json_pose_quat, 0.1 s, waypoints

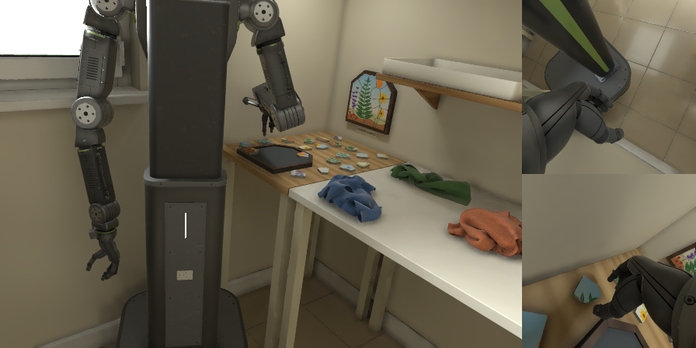R 422 -343 857, 0 0 -100, 78 -63 0, 31, tips 12 9 105, 12 69 105, 5 37 62, -9 34 55, -18 33 49. L -64 266 530, -8 60 -80, 6 80 60, 40, tips 13 -13 104, 18 -66 105, 3 -66 106, -10 -66 102, -23 -68 92. Base. Camera -1234 24 1335, 91 -19 -37, -18 -98 8
{"right": {"position": [0.422, -0.343, 0.857], "rotation": [0.001, 0.902, 0.432, -0.001], "gripper": 0.031, "thumb": [0.012, 0.009, 0.105], "index": [0.012, 0.069, 0.105], "middle": [0.005, 0.037, 0.062], "ring": [-0.009, 0.034, 0.055], "little": [-0.018, 0.033, 0.049]}, "left": {"position": [-0.064, 0.266, 0.530], "rotation": [0.049, -0.016, -0.947, -0.316], "gripper": 0.040, "thumb": [0.013, -0.013, 0.104], "index": [0.018, -0.066, 0.105], "middle": [0.003, -0.066, 0.106], "ring": [-0.010, -0.066, 0.102], "little": [-0.023, -0.068, 0.092]}, "base": [0.000, 0.000, 0.000]}

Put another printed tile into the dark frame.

{"right": {"position": [0.437, -0.334, 0.845], "rotation": [0.001, 0.900, 0.436, 0.003], "middle": [0.005, 0.037, 0.061]}, "left": {"position": [-0.064, 0.265, 0.530], "rotation": [0.049, -0.014, -0.948, -0.315], "little": [-0.023, -0.067, 0.092]}, "base": [0.001, -0.001, 0.001]}
